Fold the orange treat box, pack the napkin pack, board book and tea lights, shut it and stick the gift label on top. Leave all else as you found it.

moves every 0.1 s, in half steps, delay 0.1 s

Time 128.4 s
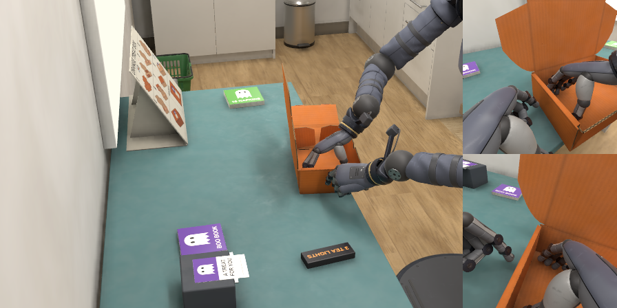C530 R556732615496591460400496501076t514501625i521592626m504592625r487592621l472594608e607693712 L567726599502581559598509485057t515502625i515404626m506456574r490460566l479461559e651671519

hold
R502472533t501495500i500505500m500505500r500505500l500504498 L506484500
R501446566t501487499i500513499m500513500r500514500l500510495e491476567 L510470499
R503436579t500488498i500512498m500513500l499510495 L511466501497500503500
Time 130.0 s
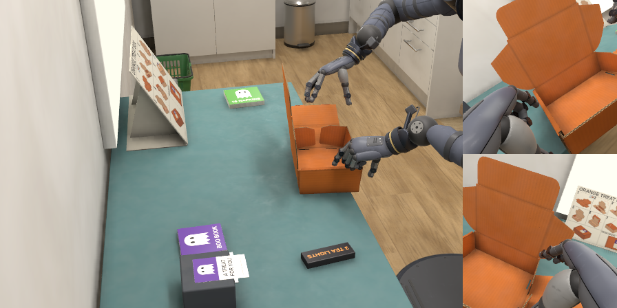C530 R564699674488590459402484493096t515488623i521601626m504606625r487607622l472605602e628662770 L571717603473593525594530487057t515502625i515404626m506456574r490460566l479461559e657682524

R514512600497496503500 L501508516473492514500
R511514593499496502500 L501506510482494510500
R509514579499496502500
R508510554
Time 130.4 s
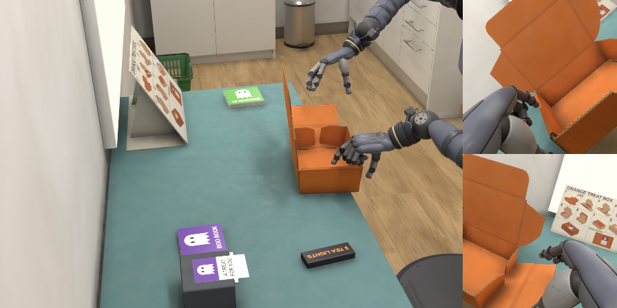C530 R567701696487589457403480490096t515488623i521601626m504606625r487607622l472605602e645643781 L571718606463593506592538487057t515502625i515404626m506456574r490460566l479461559e656690532

R504506532 L499500498
R502504514
R502502506500500500500
hold
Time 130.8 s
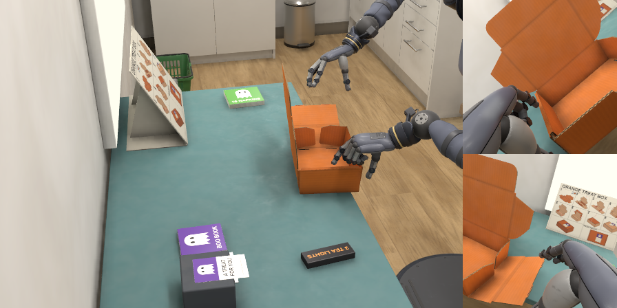C530 R568702704487589456403480489096t515488623i521601626m504606625r487607622l472605602e650636782 L571718606462592506592538487057t515502625i515404626m506456574r490460566l479461559e656690532

hold
R499500498
hold
L499500498
hold
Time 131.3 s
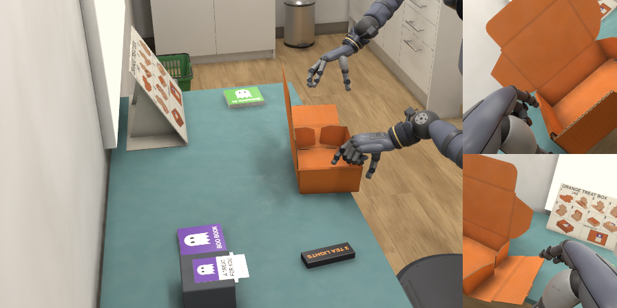C530 R568702705487589456403480489096t515488623i521601626m504606625r487607622l472605602e650635782 L571718606462593506592538487057t515502625i515404626m506456574r490460566l479461559e656690532

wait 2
L498506501500502500500
L496512501499502498500
L498514501
L500514500
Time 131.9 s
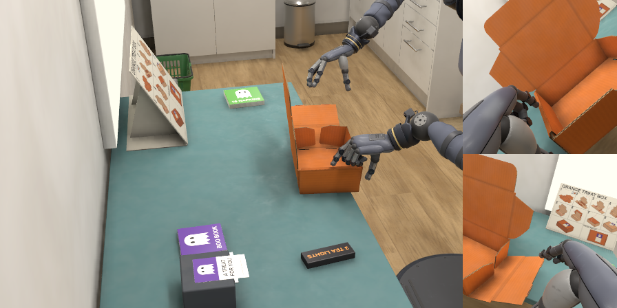C530 R568702705487589456403480489096t515488623i521601626m504606625r487607622l472605602e650635782 L570719606463593506592537486057t515502625i515404626m506456574r490460566l479461559e656690532

L502516499
L500518500
L500522500
L500528500
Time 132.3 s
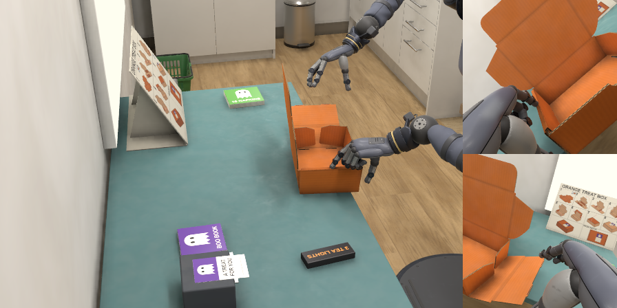C530 R568702705486589456403479489096t515488623i521601626m504606625r487607622l472605602e650635782 L570722606462592506591538486059t515502625i514401625m506456574r490460566l479461559e657691533

Li501505501
L498522499i502508502
Li502510503
R496502499 Li503511503
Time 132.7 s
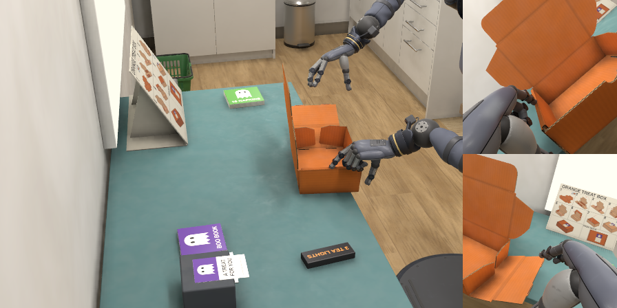C530 R569702705486589456403479489096t515488623i521601626m504606625r487607622l472605602e650635782 L571723606460591506590540486060t515502625i513398624m506456574r490460566l479461559e659692533

L497522497i503512503
L499530496i503513503
L501538498i503514503
L501538498i503516503
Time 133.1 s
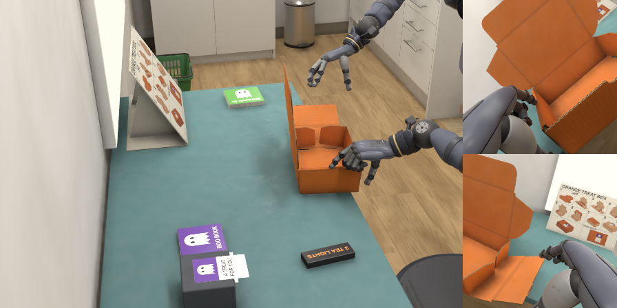C530 R569702705486589456403479489096t515488623i521601626m504606625r487607622l472605602e650636782 L571723606459591507590541486060t515502625i514398624m506456574r490460566l479461559e659692533

Li503519503
Li503521504
Li503523504
L498534499i503524504
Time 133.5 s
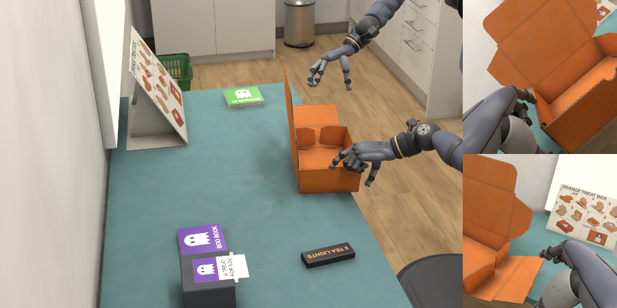C530 R569702705486589456403479489096t515488623i521601626m504606625r487607622l472605602e650636782 L571723606458590507589543486061t515502625i514396623m506456574r490460566l479461559e660692533

Li503526504
Li503527504
L499536498i504529504
L499542498i504530504
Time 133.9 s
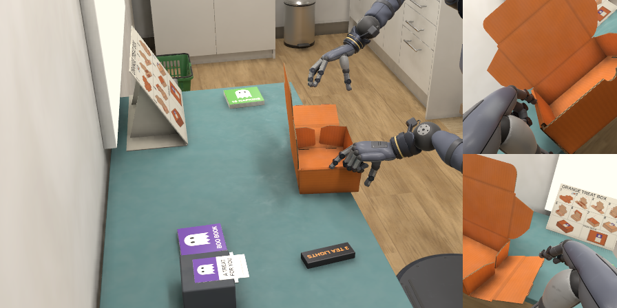C530 R569702705486589456403479489096t515488623i521601626m504606625r487607622l472605602e650636782 L571723606457590507589543486061t515502625i514397623m506456574r490460566l479461559e660692533

L499546498i504531503
Li504533503
Li504535503
Li504536503
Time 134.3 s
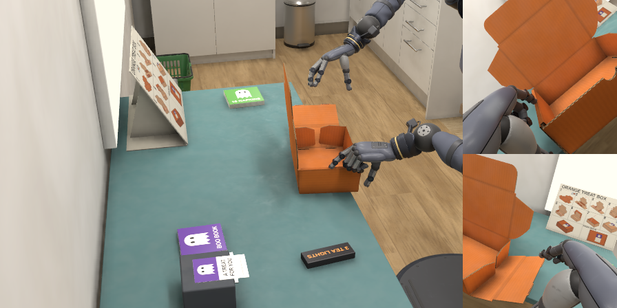C530 R569702705486589456403479489096t515488623i521601626m504606625r487607622l472605602e650636782 L571724606456590507589544486061t515502625i515397623m506456574r490460566l479461559e661693534

Li504537503
Li503538502
Li503538502
hold
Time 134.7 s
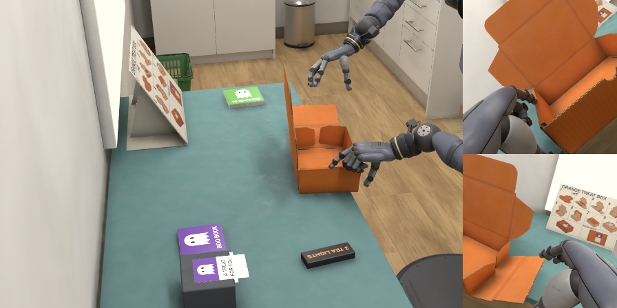C530 R569702705486589456403479489096t515488623i521601626m504606625r487607622l472605602e650636782 L570723606456589507588545486060t515502625i515398624m506456574r490460566l479461559e661693534

L503548495i504538502
L503554495i504539501
hold
hold
L503552495
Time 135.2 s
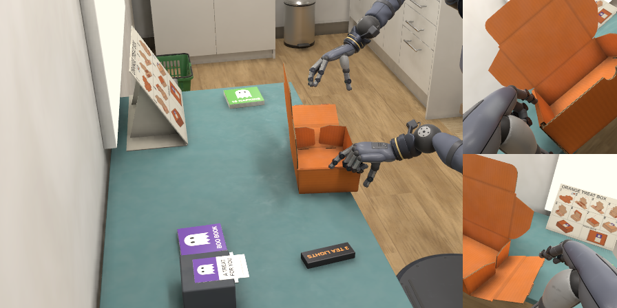C530 R569702705486589456403479489096t515488623i521601626m504606625r487607622l472605602e650636782 L570724606455589507588546486061t515502625i515397624m506456574r490460566l479461559e661693534

hold
hold
L501520498e475490495
L500492500e464484492
L499476502
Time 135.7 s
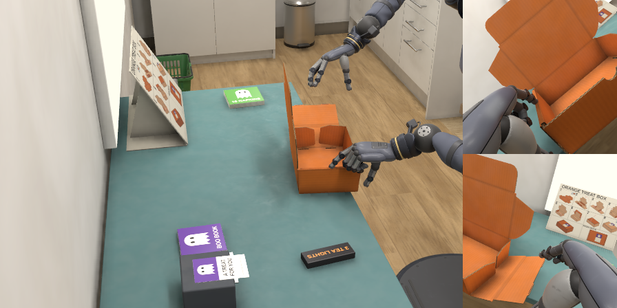C530 R569702705486589456403479489096t515488623i521601626m504606625r487607622l472605602e650636782 L570723606456590507589544486059t515502625i516400624m506456574r490460566l479461559e660692533

L503470503i501527499
L504466501i500514499
L501460502498504494500t500502500i498490502
L488468510495522489500t500505500i497473502
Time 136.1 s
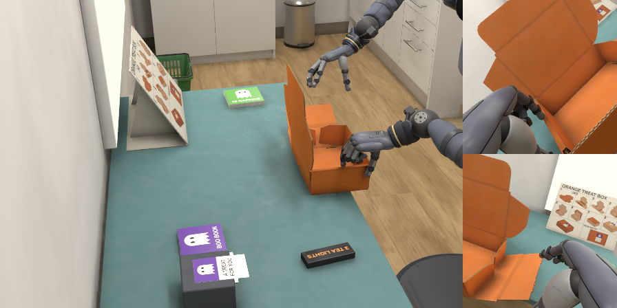C530 R568702705487589456403480489096t515488623i521601626m504606625r487607622l472605602e650635782 L570716607462592506591538486042t515502625i518434625m506456574r490460566l479461559e655690532

L477480520488540483500i498470499
L472484523487548479500i499480497
L472484525487548477500
L474486525487548477500
